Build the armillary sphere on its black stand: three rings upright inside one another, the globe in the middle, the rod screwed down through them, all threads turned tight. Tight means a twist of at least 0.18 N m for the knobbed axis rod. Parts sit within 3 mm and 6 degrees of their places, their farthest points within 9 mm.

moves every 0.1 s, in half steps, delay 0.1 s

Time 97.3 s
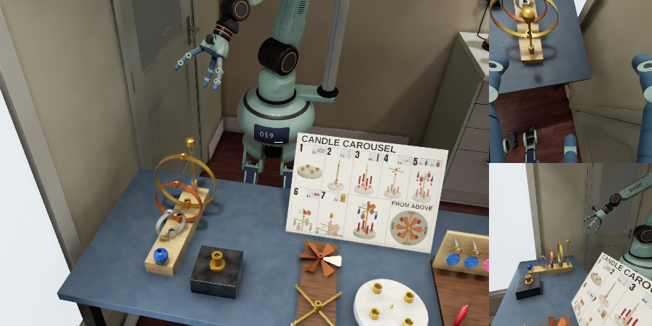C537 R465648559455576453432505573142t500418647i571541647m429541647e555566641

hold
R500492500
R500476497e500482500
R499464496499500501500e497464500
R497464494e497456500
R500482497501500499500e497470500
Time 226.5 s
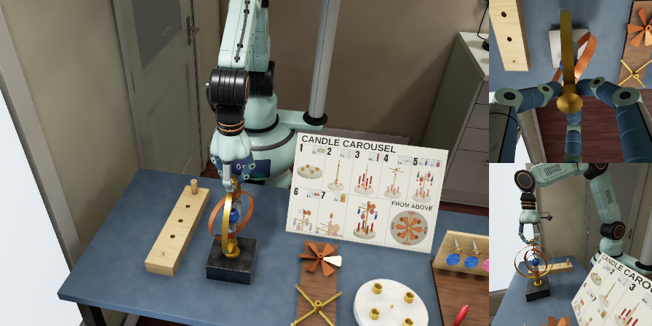C537 R495660443501600501573500432022t500480645i517506645m486514645e505567524

hold
R500508503500506500500
R500510503500532500500i477498490m513480490
R499510501503558500500
R499510501503572500500t501514494i477499490m512478490
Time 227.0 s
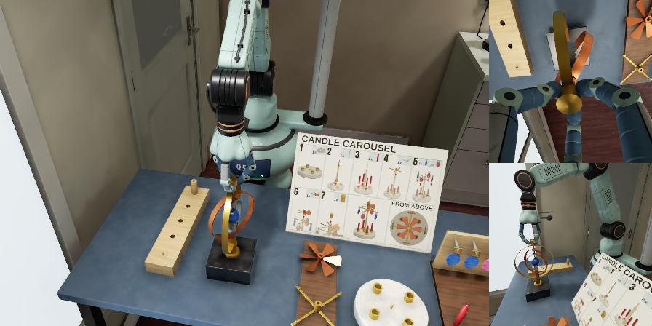C537 R495660443501600501561500421022t500480646i517505645m486514645e505567524

R499512501501576501500
R499512501501576501500t501514494i476501490m511476490
R499512501503570500500t501514493i476503490m510475489
R496512501503544500500t501514494i476505491m509473489
hold
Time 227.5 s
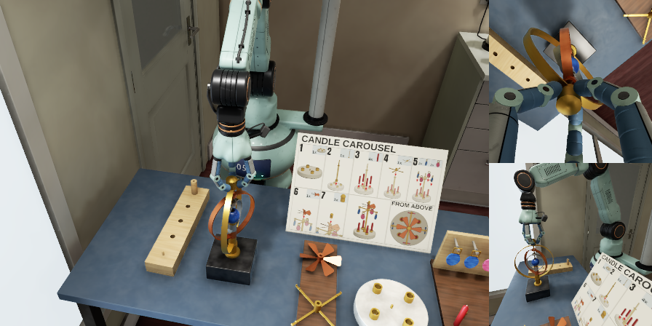C537 R495660443501600501500501400021t500480645i516504645m487515645e505567524

hold
R494512503501502499500
hold
hold
Rt501514494i477504491
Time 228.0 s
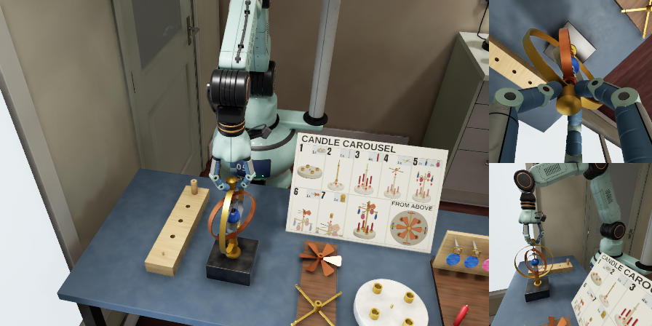C537 R495660443501600501498501400022t500480646i515505645m486515645e505567524

Rt501514494
Rt501514494
Rt501514494
Rt501512494i481503492m514480490
Rt500505498i493500497m505490497
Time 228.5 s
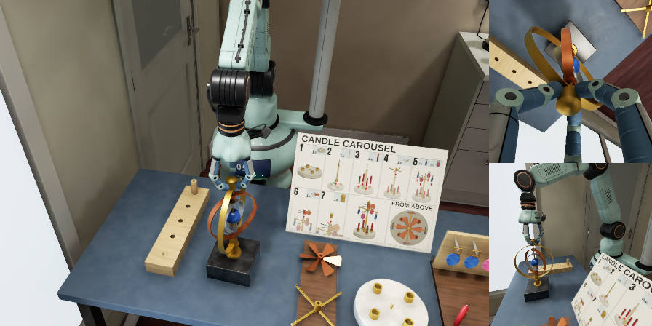C537 R495660443501600501498501400022t500481646i515506645m484515645e505567524

Rt500499500i501500500m500500501
R496512504t500497500i502501500m498501500
R496510504503500500500t500495500i503502500m496501500
R496502504t500489501i508506500m488503500
R494500503501500501500t500490501i506507500m490501501
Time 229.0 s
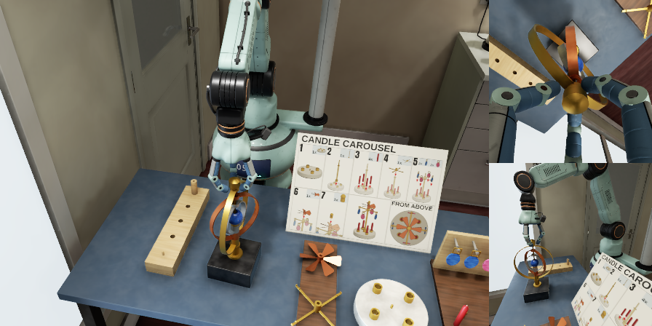C537 R495661443502600502498502400035t500475646i525511646m481517646e505567523

R496498501i506508500m492500501
R499494501i504507500
R501484501t500499500i501502500m498499500
R500476500t500499500i499499500
R500468500i498498500
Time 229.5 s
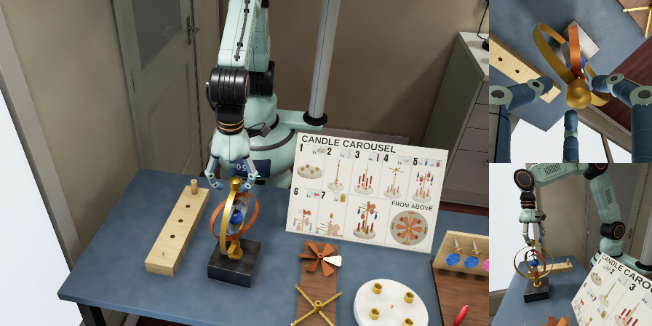C537 R495658443501600502498502400050t500468646i530518646m473516646e505567524

R500462500
R501464501
R501472501
R500484500
hold
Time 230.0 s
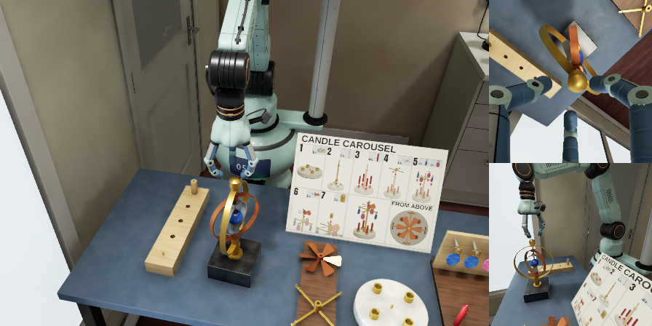C537 R495650443501600502498502400049t500468646i528517646m472516646e506565526

hold
hold
R501504499t500503500i498499500m503498500
R501510499t500505500i497498500m504498500
R504520496
R506528494i497498500
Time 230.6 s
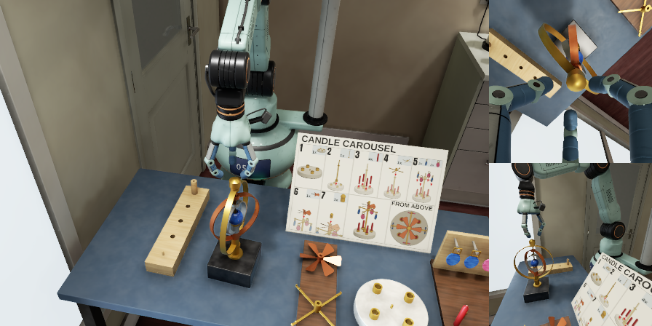C537 R495650443501600502498502400045t500470646i527516646m474515646e506566526

R506534494t500503499i497498499m504498499
R507532496t500508497i490494497m511494496
R506524497t500502499i498499499m503498499
R503512497t500505499i493496498m506496498
Rt500500502i500500502m496502502
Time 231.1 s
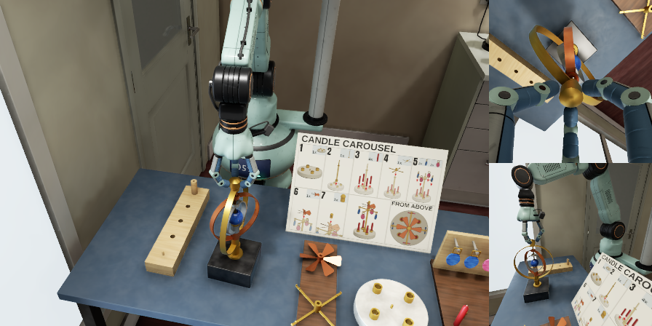C537 R496658442501600502498502400029t500477645i520512644m482511644e506567523

R500502500t500501502m496502502
Rt500496501i500500502
Ri498499501
Rt500497500i497498500
R500500500500502500500i496498500
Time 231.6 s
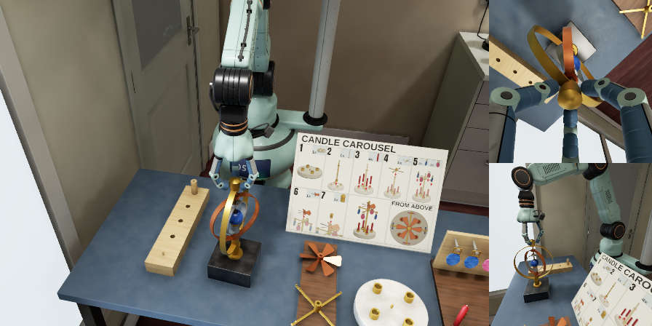C537 R497659442501600502498502400032t500475646i519511646m478513646e506567523

Ri498499500
Rt500507497i491495495m509495496
R500504500t500515494i482490489m519489491
R499510501t500520491i476486484m524486486
R499512501t500516493
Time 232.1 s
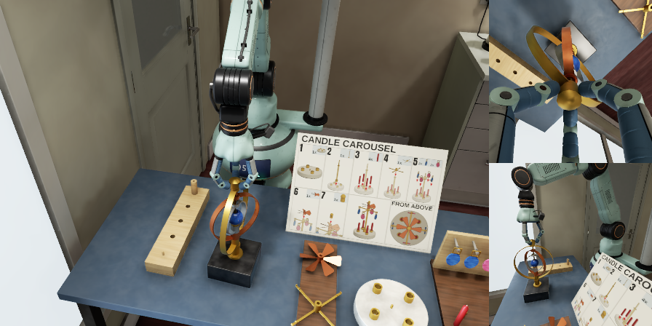C537 R497659442501600502497502400023t500479644i516509645m483510644e506567523

R499514501500506500500t500515493m520489489
R499514501500538500500
R499514501503574500500
R499516501503592500500i478488487m519488489
R500516500503588500500
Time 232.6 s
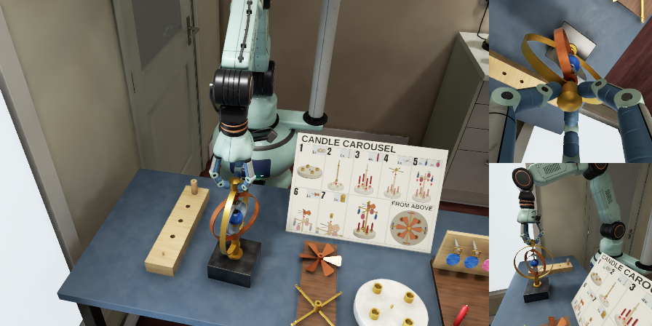C537 R497659442501600502462502408022t500480644i516508645m484511644e506567523

R500516500501556501500
hold
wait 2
R501514499t500507497i487495494m508493495
Rt500501500i499500500m501500500
R501512499t500498500i502501500m498501500
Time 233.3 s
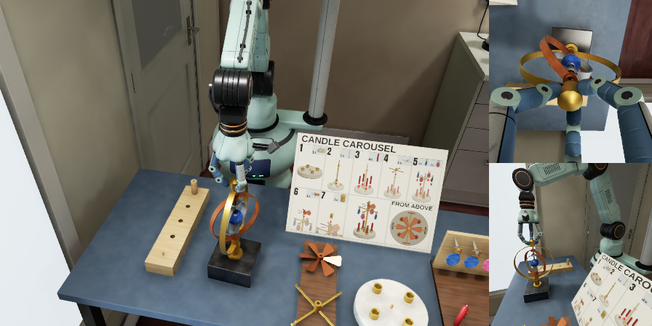C537 R496659442501600501434502425023t500480644i518506645m487513643e506567523

R503510500501502499500t500496500i503502500m497502500
R501504499t500491501i509506501m492503502
R500496500500502500500t500490501i509508501m488502502
R500492500t500493502i506507502m489502503
R500490500m493500502
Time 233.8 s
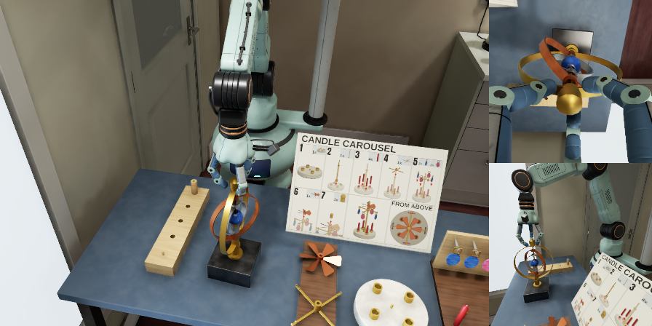C537 R497660442502600502433503426039t500471645i525511646m479516645e506568522

R500484500m497500501
R499474501i500501500
R500466503
R500462500
R500466500
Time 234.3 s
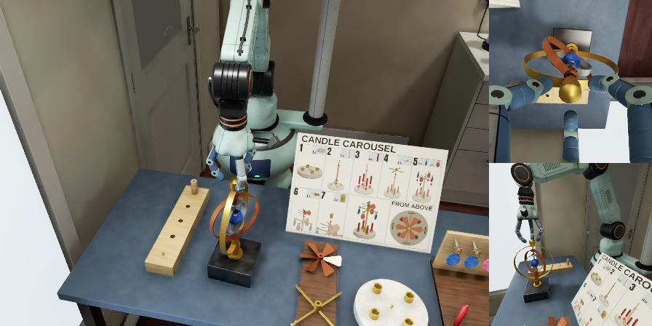C537 R496653442501600502433502426048t500468646i528516647m472516646e506566525

R500474500
R500486500
hold
hold
R500506500t500504500i496498500m504498500
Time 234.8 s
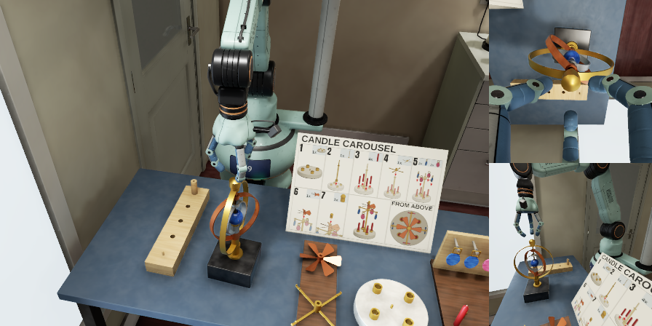C537 R496649442501600502433502426048t500468646i528516647m472516646e506566525

R500510500t500506499i492496498m508495498
R500520500t500504500i496498500m503498500
R500530500t500508497i490494496m510494496
R500536500t500499501i501500501m499500501
R500534500t500499501i502501501m498501501
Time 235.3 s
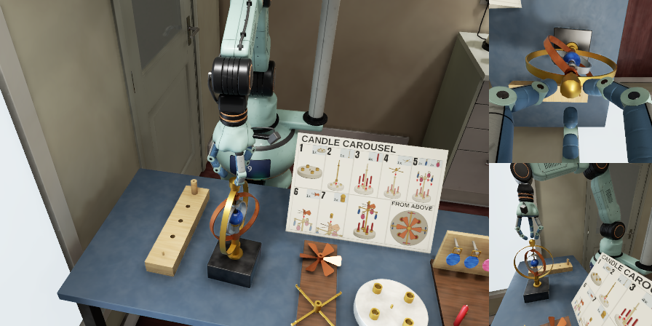C537 R496655442502600502433503426030t500476645i519511645m481511644e506567524

R500526500
R501514501t500504501i497499501m503499501
Rt500505500i496498500m504498500
R500502500t500505500
Rt500506500i495497500m504497500
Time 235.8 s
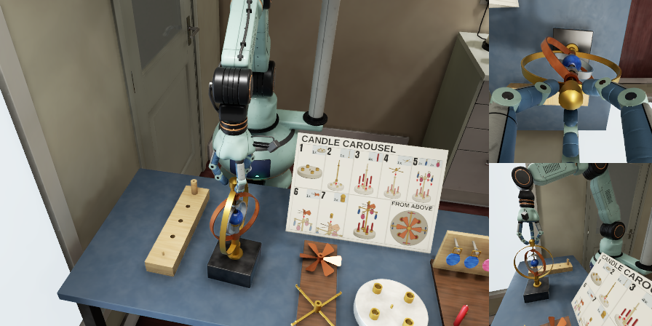C537 R497658442501600502433502426029t500478647i519511647m480512646e506567523

Rt500505500m504498500
Rt500501500i496497500m501499500
R500500500500502500500t500506497i494496497m506496497
Rt500515492i482490489m518489489
Rt500519491i478488486m522487487
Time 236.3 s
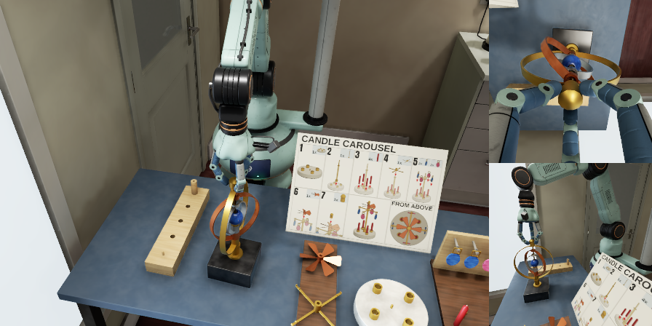C537 R497659442502600502432502426024t500481647i517510647m482510646e506567523

R500504500
R500508500i480489488
R500512500t500518491i479488487m522487487
R500514500501506501500t500520489i476486484m525485484
R500516500501532501500t500522488i473485482m527484482
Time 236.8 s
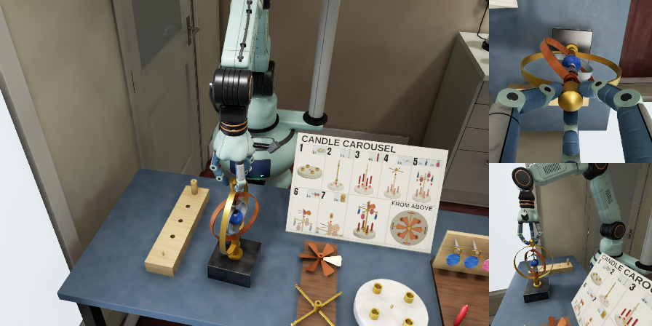C537 R497659442501600502432502427022t500482646i516509646m483510646e506567523

R500516500501562501500t500523487i472484480m528483481
R500516500503578500500
R500516500503580500500i472485481
R499516499501580501500
R500516497501574501500
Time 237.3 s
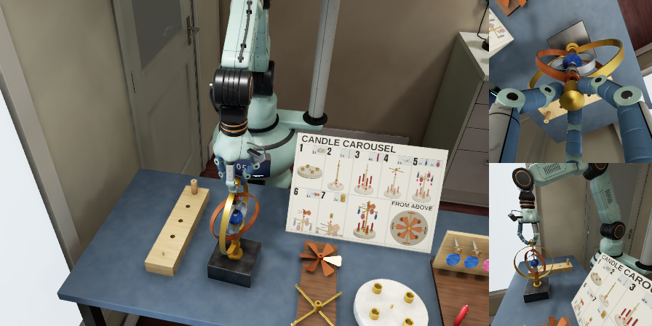C537 R497659442501600502403502477022t500482645i521505645m489514644e506567523

R500516494500548500500
hold
R499514493501506501500
hold
hold
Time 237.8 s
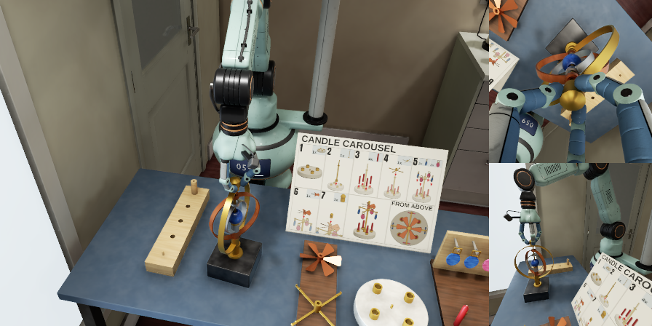C537 R497659443501600502400501505022t500483645i522502645m492517644e506567523

hold
Rt500520490i471489484m519481485
Rt500509496i486496495m509491495
R500512492501502499500t500499500i500500501m499500500
R502510493t500497500i502501500m498501500
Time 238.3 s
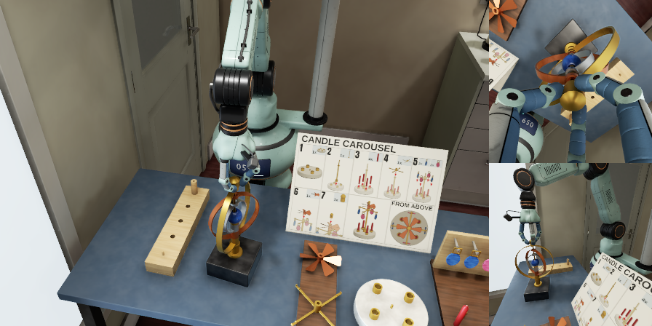C537 R496659443501600502400501505024t500482645i521501645m491518644e506567523

R502508493t500495500i504503500m497501500
R500500494t500488500i509509501m489502500
R500494497t500488501i506511501m487502501
R500492500i504510501m484497501
R501484501i501507501m490496502
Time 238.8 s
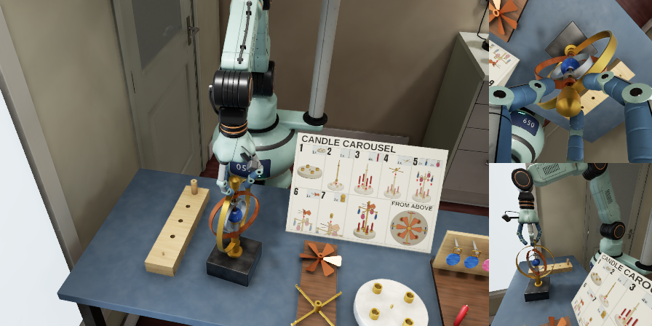C537 R497659442501600502400501506046t500469646i528512646m476521645e506567523

R501474501m496496501
R500466500
R500462500i500501500m501499500
R500466500i500501500
R500474500
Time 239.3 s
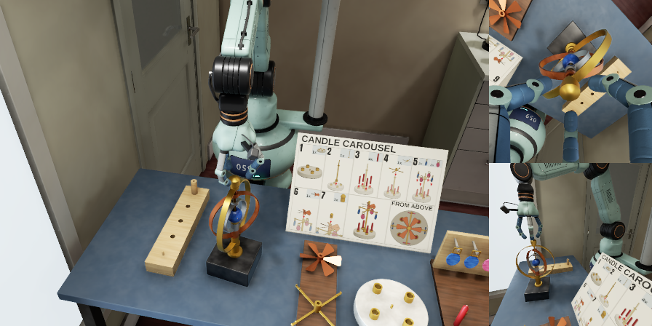C537 R497651442501600502400501506049t500468646i528515647m472517646e506566525

R500486500
hold
hold
hold
R500498506
R501492510
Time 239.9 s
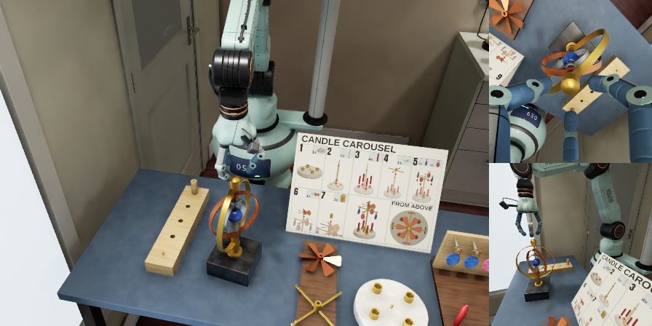C537 R497649442501600502400501506049t500468646i528516647m472517646e506566526

R502484523
R505474537
R506466550
R506462555
R506464552
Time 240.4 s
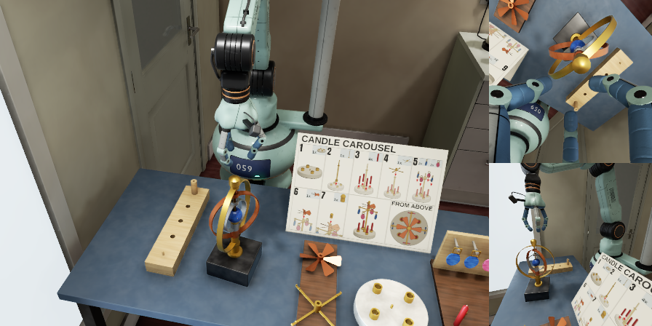C537 R498642451501600502400501506049t500468646i528516647m472517646e507562533

R506470544
R504480527
R503490514
hold
hold
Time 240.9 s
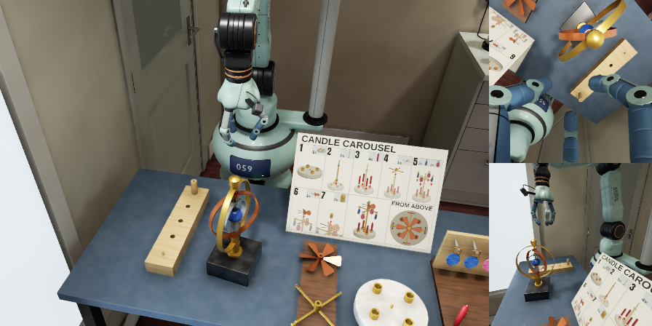C537 R499636459501600502400501506049t500468646i528516647m472517646e509559544

R500500500
hold
hold
hold
hold
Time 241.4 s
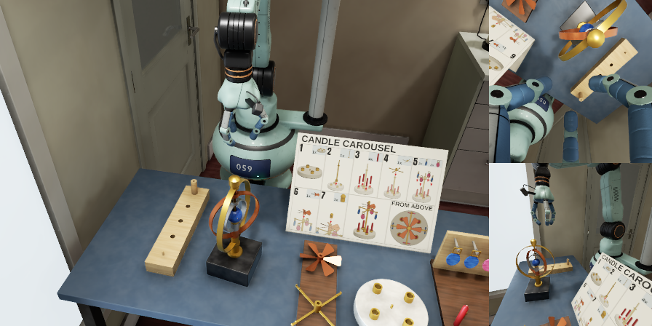C537 R499636459501600502400501506049t500468646i528516647m472517646e509559544

hold
hold
hold
hold
hold
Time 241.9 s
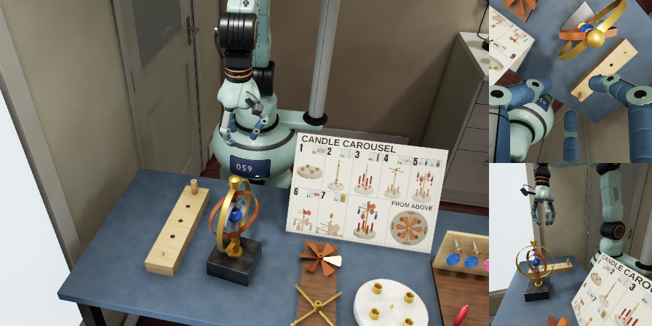C537 R499636459501600502400501506049t500468646i528516647m472517646e509559544

done
